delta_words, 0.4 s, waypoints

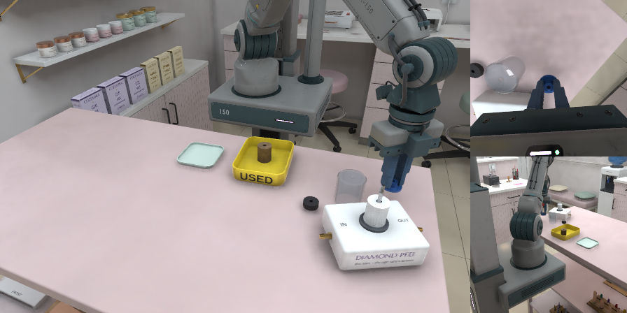R 288 387 505, 0 100 -1, 97 0 23, 16. Base. Camera 445, -2 54 84, 100 4 0

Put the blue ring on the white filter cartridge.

R left 28 up 84 near 40 tipaway 0 close 16 B500500500
